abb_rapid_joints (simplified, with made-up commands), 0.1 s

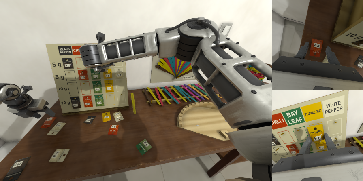R joints 117 16 -110 89 -135 78 96, 634 -83 290, 91 -24 -34, -25 -97 1, 45. L joints 82 38 -81 63 -102 70 12, 635 270 50, 34 -8 -94, -23 -97 0, 58. Torso joints 326. Base. Camera 122 -37 421, 77 -35 -53, -41 -91 0
T_ROB_R: MoveAbsJ [116.8,16.1,-110.0,89.2,-135.3,77.8,96.4], v10, fine, tool0;
T_ROB_R: g_MoveTo 44.5;
T_ROB_L: MoveAbsJ [81.8,37.7,-81.3,63.0,-101.6,70.5,12.2], v10, fine, tool0;
T_ROB_L: g_MoveTo 58.3;
Set_torso [325.6];
Set_base [0.0,0.0,0.0];

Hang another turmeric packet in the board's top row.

T_ROB_R: MoveAbsJ [116.6,16.0,-110.0,88.5,-135.4,77.5,96.4], v30, fine, tool0;
T_ROB_R: g_MoveTo 41.2;
T_ROB_L: MoveAbsJ [81.8,37.8,-81.3,63.1,-101.6,70.5,12.1], v10, fine, tool0;
